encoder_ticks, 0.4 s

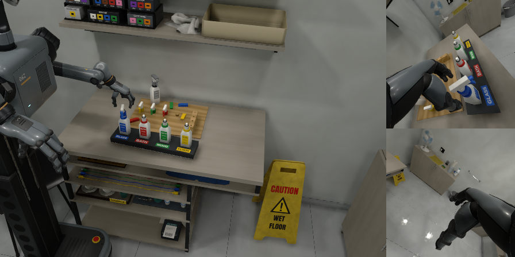R joints -32 78 67 135 92 -89 28, 391 -409 1449, 0 0 -100, 100 0 0, 96, tips 17 -13 122, 29 106 123, 6 107 125, -18 107 121. L joints -53 31 14 131 31 -46 12, 274 454 1038, -3 -3 -100, -97 -23 4, 63, tips 17 -7 124, 27 -86 125, 6 -86 125, -13 -40 66. Torso joints 918. Base. Camera 858 -987 2051, -11 79 -61, 99 16 4
1684,2938,2810,3584,3099,1041,2371,96,17,-13,122,29,106,123,6,107,125,-18,107,121,1445,2395,2205,3540,2399,1522,2185,63,17,-7,124,27,-86,125,6,-86,125,-13,-40,66,918,0,0,2048

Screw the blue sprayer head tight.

1684,2940,2808,3583,3099,1042,2371,96,17,-13,122,29,106,124,6,107,125,-18,107,121,1497,2410,2235,3488,2435,1508,2214,63,17,-7,124,28,-86,125,6,-87,125,-13,-41,66,918,0,0,2048
